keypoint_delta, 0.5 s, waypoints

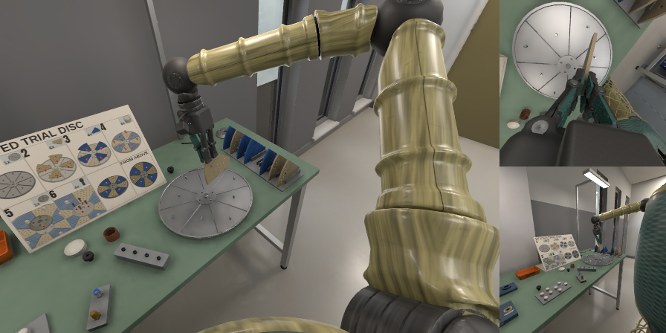R -126 427 551, 19 98 -10, 82 -21 -53, 6. Base. Head -31 41. Camera 612, 0 65 76, 100 0 0

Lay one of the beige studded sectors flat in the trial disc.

R393551410531494488523492499 B500500500
